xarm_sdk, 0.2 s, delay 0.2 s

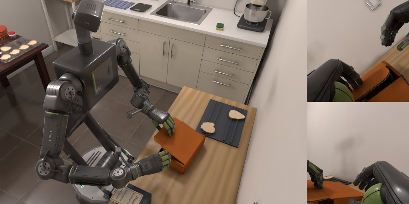R 505 -171 127, 17 85 -50, 75 21 62, 28, tips 15 26 124, 21 69 126, 4 68 125, -13 69 122, -27 71 109. L 471 -29 108, 58 -10 -81, -79 20 -58, 29, tips 15 -21 124, 21 -65 125, 4 -64 125, -13 -60 122, -28 -62 109. Base. Camera 724 -776 1012, -30 68 -66, 90 43 3
right.set_servo_cartesian([504.6, -171.1, 126.8, 128.5, -37.1, 143.0])
right.set_gripper_position(245)
right.move_thumb(14.8, 25.5, 124.2)
right.move_index(20.7, 68.5, 125.6)
right.move_middle(3.7, 67.8, 125.2)
right.move_ring(-12.7, 68.6, 121.6)
right.move_little(-27.5, 71.2, 109.2)
left.set_servo_cartesian([471.5, -29.0, 107.6, -144.3, 1.7, -102.7])
left.set_gripper_position(254)
left.move_thumb(15.3, -21.0, 123.9)
left.move_index(20.9, -65.2, 125.1)
left.move_middle(4.2, -64.2, 124.7)
left.move_ring(-12.6, -60.2, 121.6)
left.move_little(-27.9, -61.8, 109.4)
base.move(0.0, 0.0, 0.0)

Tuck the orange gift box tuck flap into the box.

right.set_servo_cartesian([504.5, -171.0, 126.6, 128.5, -37.1, 143.0])
right.set_gripper_position(242)
right.move_thumb(14.7, 25.6, 124.2)
right.move_index(20.6, 67.7, 125.6)
right.move_middle(3.7, 67.9, 125.2)
right.move_ring(-12.7, 68.6, 121.7)
right.move_little(-28.0, 71.2, 109.0)
left.set_servo_cartesian([480.4, -31.5, 127.5, -138.0, 0.0, -100.2])
left.set_gripper_position(101)
left.move_thumb(16.5, -35.3, 121.0)
left.move_index(20.9, -57.5, 123.4)
left.move_middle(4.2, -62.4, 123.6)
left.move_ring(-12.6, -57.4, 120.7)
left.move_little(-28.0, -61.8, 109.4)
base.move(0.0, -0.2, 0.0)
